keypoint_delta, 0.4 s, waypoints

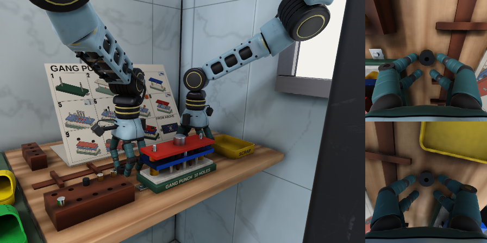R 42 280 725, 0 100 0, 78 0 -62, 41, tips 19 -27 131, 19 30 131, -19 23 130, -19 -23 130. L -132 280 596, 0 100 0, -66 0 75, 34, tips 19 26 130, 19 -24 131, -19 -16 128, -19 15 128. Base. Camera 295, 1 25 97, 100 -3 0

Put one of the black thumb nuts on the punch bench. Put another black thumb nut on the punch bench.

R500491500480499517521499483t500482500i500515500m500522501r500478501 L500493499497499505504499497t500500501i500495500m500491503r500510503 B499500500
